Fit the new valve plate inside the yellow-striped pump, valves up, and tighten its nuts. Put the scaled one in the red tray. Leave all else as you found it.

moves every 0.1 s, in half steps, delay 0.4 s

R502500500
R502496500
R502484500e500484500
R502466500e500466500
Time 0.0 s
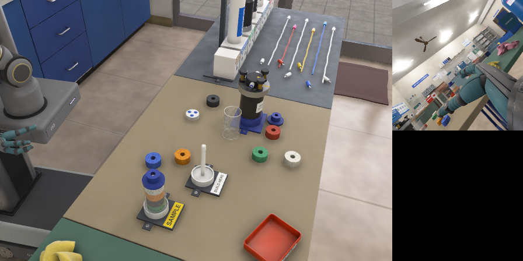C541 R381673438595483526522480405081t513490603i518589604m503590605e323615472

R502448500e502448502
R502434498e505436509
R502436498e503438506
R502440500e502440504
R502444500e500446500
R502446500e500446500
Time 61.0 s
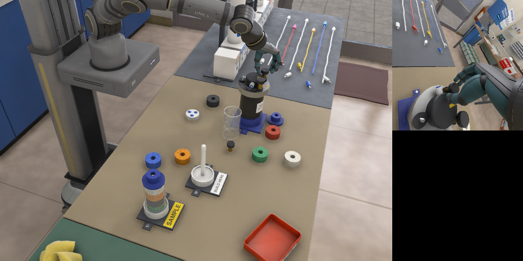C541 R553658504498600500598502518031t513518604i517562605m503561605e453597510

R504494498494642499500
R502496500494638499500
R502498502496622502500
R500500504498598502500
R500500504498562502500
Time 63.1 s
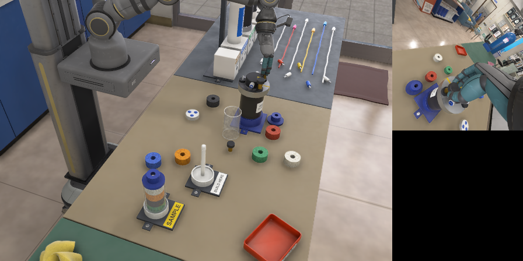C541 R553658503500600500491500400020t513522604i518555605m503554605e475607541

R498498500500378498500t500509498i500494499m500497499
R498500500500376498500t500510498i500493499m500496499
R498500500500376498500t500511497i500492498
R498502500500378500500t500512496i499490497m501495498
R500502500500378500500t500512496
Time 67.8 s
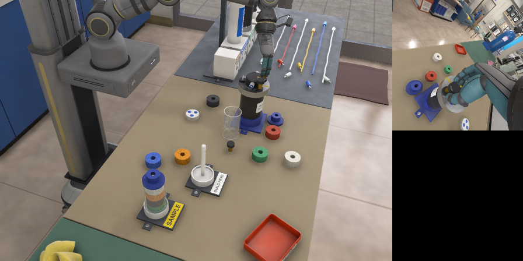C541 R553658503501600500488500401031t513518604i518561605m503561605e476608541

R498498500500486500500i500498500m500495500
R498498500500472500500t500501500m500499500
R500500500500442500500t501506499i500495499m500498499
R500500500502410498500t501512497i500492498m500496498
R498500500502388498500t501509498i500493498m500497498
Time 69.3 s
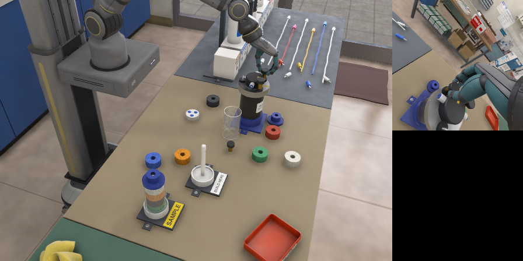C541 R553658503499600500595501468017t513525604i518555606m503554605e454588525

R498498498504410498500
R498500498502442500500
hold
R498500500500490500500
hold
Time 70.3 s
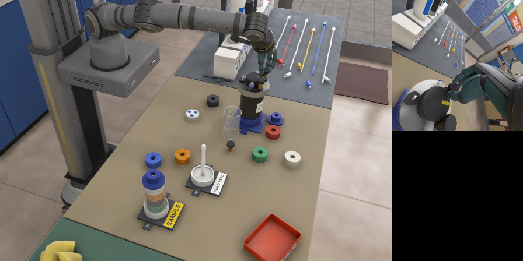C541 R553658503500600500569500573017t513523604i518554605m504552605e463614507

R498500500500510500500t500498500i500502500m500502500
R498500500500530500500t500498500i500502500m500502500
R498498500500554500500t500497500i500503500m500503500
R500498500500586500500t500495500i500505500m500508500
R500500500500612502500t500497500m500507500
R498502500500630502500m500505500
R498502500500638500500
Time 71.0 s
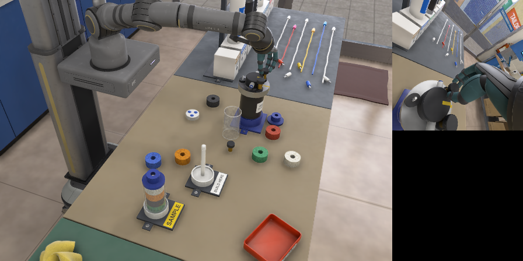C541 R553658503500600500573500568022t513521604i518556605m503554605e461612506

R498498500498640498500
R500496500498640498500
R502494498498642498500e546494614
R504492498496642498500
R504494496496642498500
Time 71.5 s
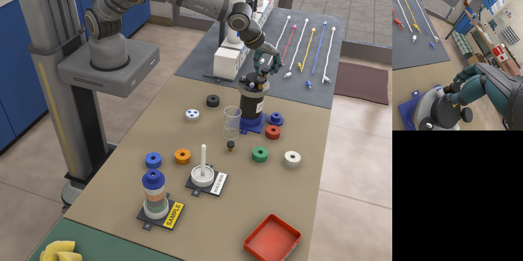C541 R553659504498600500600502498031t513517604i518561605m503562606e453593516

R504496500494638499500
R502498502496622502500
R500500504496598502500
R498502504498562502500
hold
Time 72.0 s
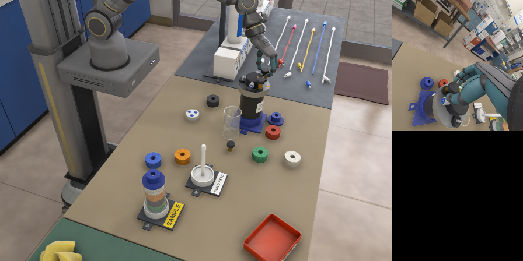C541 R553658503500600502551502414032t513517604i518561605m503562606e463591538

R498500502
hold
hold
hold
Rt500505500i499495500m500494500
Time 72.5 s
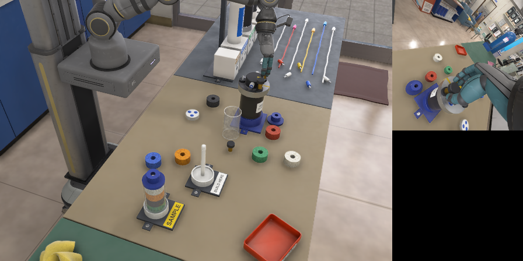C541 R553658503500600500488500401032t513517604i518561605m503562606e476608542

R500500498500498500500
Ri500495500
Rt500504501i500494500m500494500
R500498500500496500500i500494500m500494500
R500498500500494500500t500504500i500499500m500494500
R500500500500486500500t500503499i500496499m500499499
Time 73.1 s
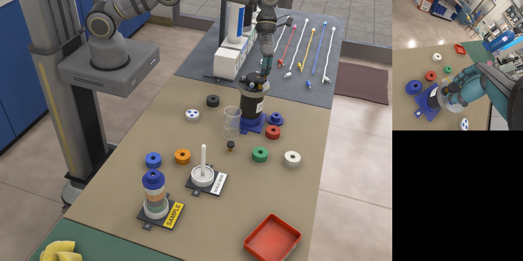C541 R553658503500600500488500401025t513520604i518558605m503558606e476608542

R500500500502472500500t500509497i500493498m500498498
R500500500502440500500t501513496i499489497m500496498
R500500500502410500500t501510497i499491497
R498498500500388500500t501510497
R498500500500380498500t501511497
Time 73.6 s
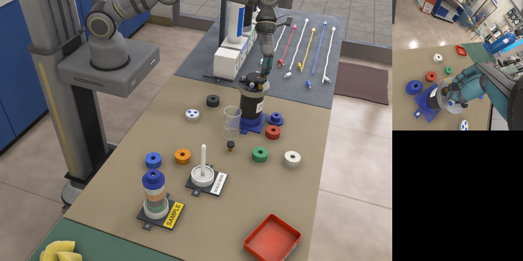C541 R553658503500600500492500400019t513523605i518555606m503553606e475607542

R498500502500376498500t501512497
R498500502502376498500t501513496i500490497m501496498
R498500500502376500500t501514496i500489497e451494398
R498500500502376500500m501495497
R500500500502376498500
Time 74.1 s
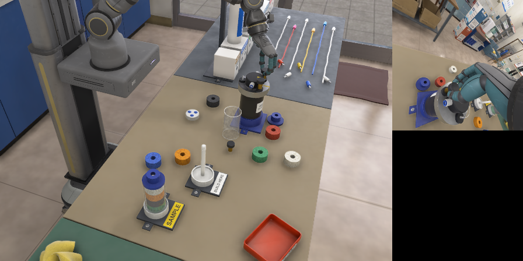C541 R553658503499600500551501414017t513523604i517554605m503553605e463591539

R500498500502376498500i499488496
R500498498504376498500
R500498498504378498500
R500498498504392498500
R498498498502410498500
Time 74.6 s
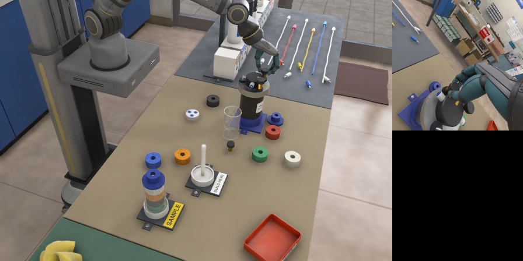C541 R553658504498600499599502486017t512525604i518555606m503554605e453590520

R498498498502442498500
R498500500502470500500
hold
hold
hold
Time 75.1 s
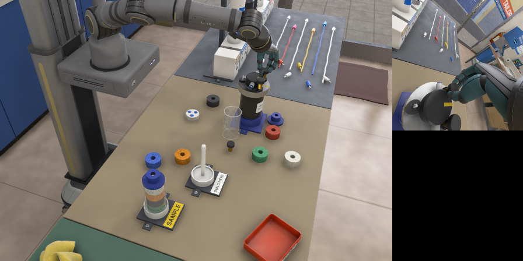C541 R553658503500600499578501563017t513523604i517554605m503552604e460610506

Rt500511497i500492498m500497500
R498498498500502500500t500504499i500497499m500499500
R498498498500504500500t500499500i500501500m500501500
R500500500500510500500t500498500i500501500m500501499
R500500500500528500500t500498500i500502500m500502499
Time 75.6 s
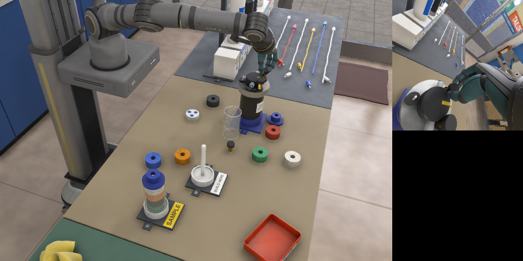C541 R553658503500600500569500573017t513523604i517554605m503552604e463614507

R500498500500552500500t500498500i500502500m500502500
R498498500500586500500t500495500i500506500m500506500
R498500500500614500500m500506501
R498502500500632500500t500497500
R498502500500638500500
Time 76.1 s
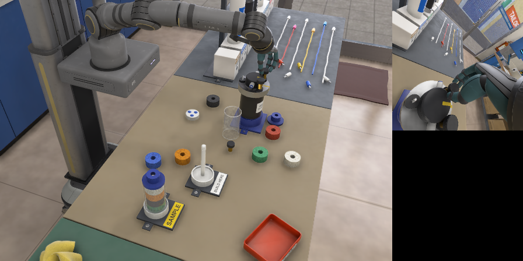C541 R553658503500600500575500566022t513521604i518556605m503554604e462612506

R498500500500640500500m500501500e515432633
R500496498498640498500
R502494498496640498500
R504492498496642498500t501500500
R504494498496642500500
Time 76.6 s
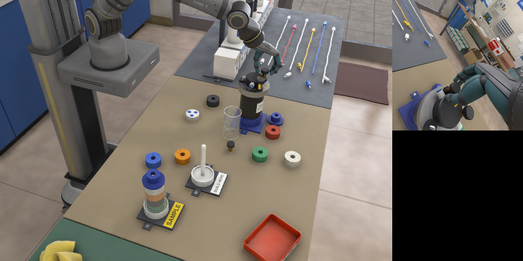C541 R553659504498600501599502488032t512517604i518561605m503561605e453592516

R502496500496640500500
R502498502496622502500
R500500504496598502500
R500500504498560502500
R498502502498530502500
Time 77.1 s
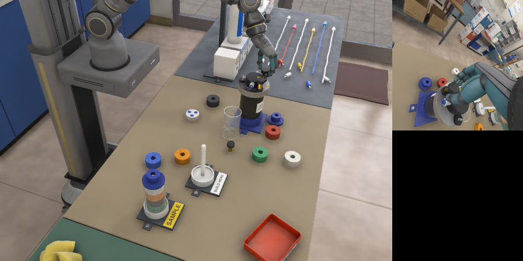C541 R553658503500600502542502409032t513517604i518561605m503561605e463591539

R498500502
hold
hold
hold
Rt500505500i500494500m500495500
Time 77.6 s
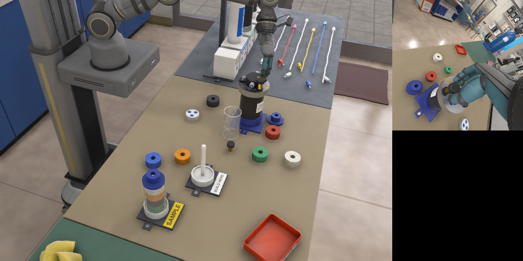C541 R553658503500600500488500401032t513517604i518561605m503561605e476608542

R500500498500498500500
Ri500494500
R498500498500496500500t500504500i500494500m500495500
Rt500504500i500499500m500495500
R500498500500494500500t500504500m500495500
R500498500502486500500t499500500i500498499m500499500
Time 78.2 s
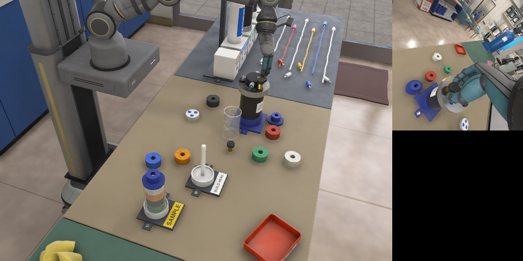C541 R553658503500600500488500401024t513521604i518557606m503557605e476609542

R500498500502472500500t500505499i500492498m500499499
R500500498502442498500t500509497i500489497m501497498
R500500500500410498500t501510497e433410485
R498498500500388498500t501511497m500496499
R498498502500378500500i499492498
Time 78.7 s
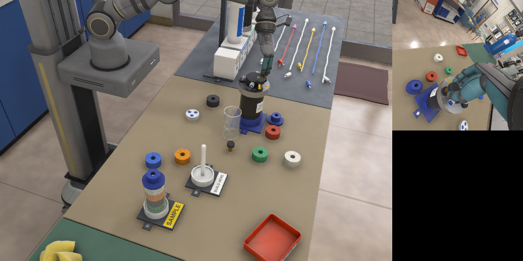C541 R553658503499600500494500400020t513522605i518556606m503554606e475607542

R498500502500376500500t502513497i499491498m500496499
R498500502500376500500t502514496i499489497
R498502500500376498500t502514496i499488496m501495498
R498502500502376498500i499487496
R500500500502376500500
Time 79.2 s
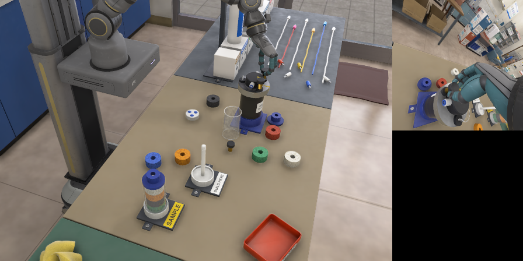C541 R553658503499600500558501419018t513523604i518554606m503553605e463591539

R500498500502376500500
R500498498504376498500
R498498498504378498500
R498498498504392498500
R498498498502410498500
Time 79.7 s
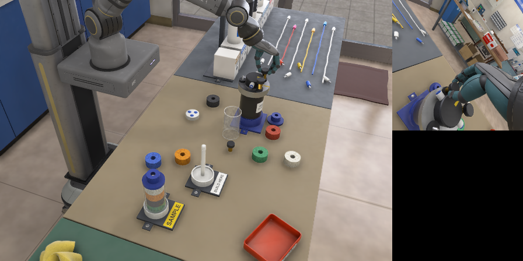C541 R553658504499600499600501495017t512524604i518554606m503553605e453590520

R498500498502442498500
R498500500502470500500
hold
hold
hold
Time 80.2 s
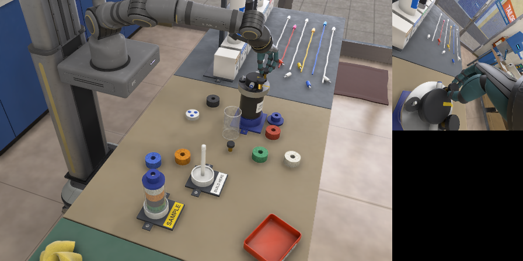C541 R553658503500600500574500567017t513523604i518553606m504552605e460609506

hold
Rt501508498i500495498m500498499
R498500498500502500500t501500500i500499500m500499500
R498500498500504500500t500499500i500501500m500501500
R498498500500510500500t500498500i500501500m500502500
R500498500498528500500t500498500i500502500m500502500
R500498500498552500500t500497500i500502500m500503500e451446485
R500498500500586500500t500495500i500507500m500507500
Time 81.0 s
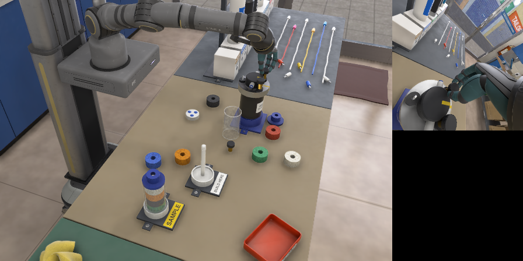C541 R553658503500600501569500573018t513523604i518554606m503553605e463614507

R498500502500614500500t500496500
R498502502500632500500t500498500i499504499
R498502500500638500500
R498500498500640498500
R500496498500640498500
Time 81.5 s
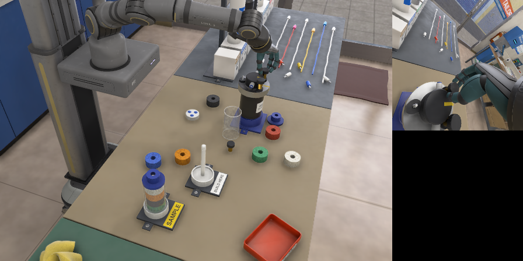C541 R553658503499600500585501552026t513519605i518558606m503557605e457606505

R502494498498640498500
R504492498496642498500
R504494498494642499500
R502496500494640499500
R502498502496622502500
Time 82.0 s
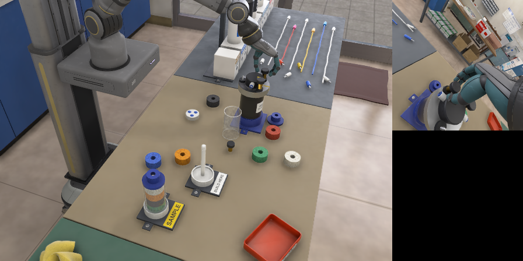C541 R553659504498600501591502459032t512517604i517562605m503562605e455588527

R500500504498598502500
R500500504498560502500
hold
R498500502
R498500500500502500500
